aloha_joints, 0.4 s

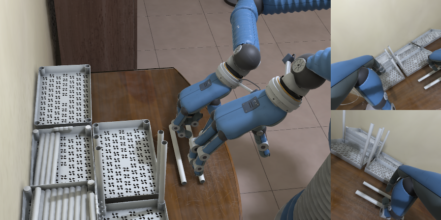R joints 67 33 104 113 -144 -86 77, 664 -72 775, 1 6 -100, 100 -1 1, 11, tips 30 49 176, 31 102 179, 11 70 119, -19 64 106. L joints 153 25 25 120 -93 -33 82, 646 221 992, 0 0 -100, -100 0 0, 154, tips 27 17 196, 37 -167 198, 7 -168 200, -22 -169 194. Torso joints 164. Camera 988 1123 1978, -13 -73 -67, -99 15 4
[2.672, 0.437, 0.439, 2.095, -1.622, -0.584, 1.437, 1.00, 0.027, 0.017, 0.196, 0.037, -0.167, 0.198, 0.007, -0.168, 0.200, -0.022, -0.169, 0.194, 1.161, 0.577, 1.809, 1.974, -2.511, -1.495, 1.339, 0.07, 0.030, 0.049, 0.176, 0.031, 0.102, 0.179, 0.011, 0.070, 0.119, -0.019, 0.064, 0.106, 0.164]

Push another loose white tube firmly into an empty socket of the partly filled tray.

[2.672, 0.439, 0.439, 2.095, -1.621, -0.583, 1.436, 1.00, 0.027, 0.017, 0.196, 0.037, -0.167, 0.198, 0.007, -0.168, 0.200, -0.022, -0.169, 0.194, 1.140, 0.553, 1.754, 1.942, -2.564, -1.499, 1.340, 0.07, 0.030, 0.049, 0.176, 0.031, 0.102, 0.179, 0.011, 0.070, 0.120, -0.019, 0.064, 0.106, 0.164]
